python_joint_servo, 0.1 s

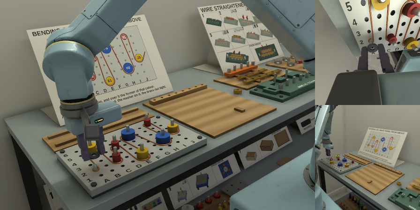R joints -33 38 28 100 -39 57 56, 373 412 64, 0 -2 -100, 3 -100 2, 22. Torso joints 458. Camera -156 589 368, 78 -51 -37, -57 -82 -6
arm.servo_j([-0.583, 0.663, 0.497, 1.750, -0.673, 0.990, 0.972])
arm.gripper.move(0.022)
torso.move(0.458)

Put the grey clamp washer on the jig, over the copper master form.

arm.servo_j([-0.590, 0.677, 0.490, 1.752, -0.675, 0.967, 0.989])
arm.gripper.move(0.000)
